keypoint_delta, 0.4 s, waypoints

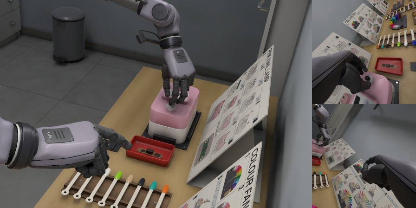R -52 467 526, 44 88 20, 79 -48 37, 0, tips 32 78 95, 26 110 122, 5 41 64, -11 37 59, -27 36 54. L 103 614 1029, 0 100 0, -46 0 89, 27, tips 15 -26 124, 22 -68 126, 5 -68 125, -11 -40 66, -27 -38 59. Base. Camera 759, 5 53 85, 100 -10 0

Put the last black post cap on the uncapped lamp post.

R500500500t500501500i500500500m500500500r500500500l500500500 L500477523498499493501499506t500499500i500499500m500500500r500500499l500500500 B500500500
